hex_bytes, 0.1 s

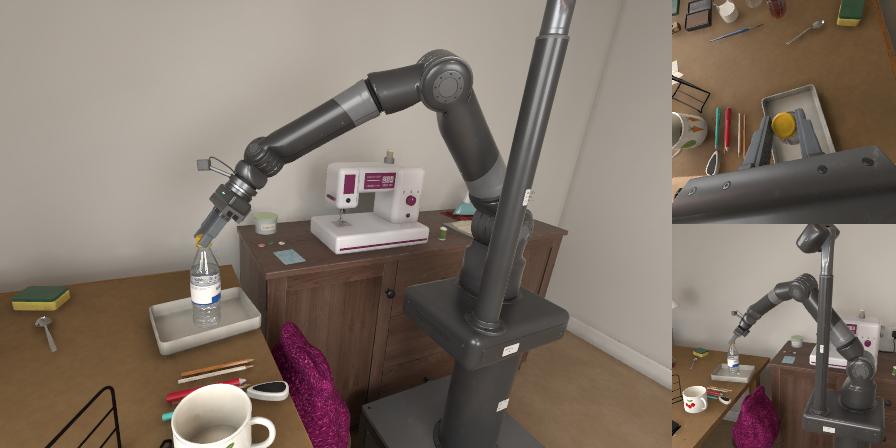R -271 296 723, -54 78 -33, -53 0 85, 30. Camera 516, 2 32 95, 100 -7 0

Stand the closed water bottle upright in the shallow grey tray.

7F97F880C800800800FEF
